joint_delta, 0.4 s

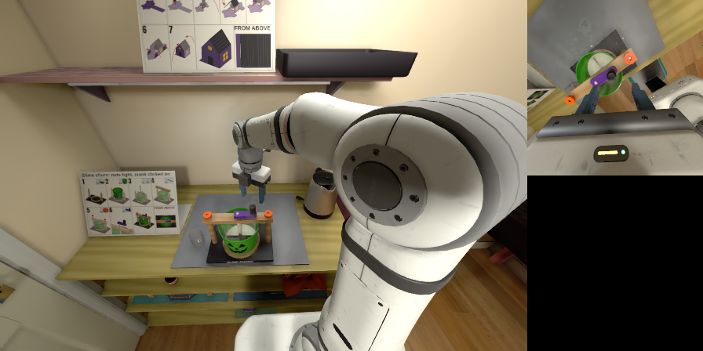R joints -24 3 111 0 66 -125, 439 165 311, 0 -1 -100, -52 -85 0, 60. Torso joints 544. Base. Camera 10 146 728, 79 -3 -61, -4 -100 0

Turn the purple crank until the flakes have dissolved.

R498458486500557501500
